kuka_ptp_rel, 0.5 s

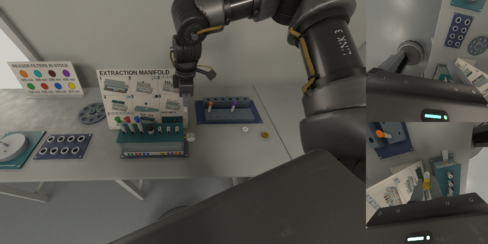R joints 117 25 -113 108 -72 19 102, 503 -187 228, 0 0 -100, -94 34 0, 19. L joints 156 48 -139 112 -83 38 -155, 420 419 380, -1 0 -100, 92 -39 0, 110. Torso joints 774. Base. Head -21 52. Camera 121 -27 622, 57 -22 -79, -36 -93 0

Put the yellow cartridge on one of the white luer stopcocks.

R: PTP_REL {A1 2.37, A2 -13.62, A3 2.10, A4 -1.18, A5 4.63, A6 3.35, A7 13.65}
R: GRIP(15.4)
L: PTP_REL {A1 -0.16, A2 -0.14, A3 0.05, A4 -0.07, A5 0.09, A6 0.00, A7 0.09}
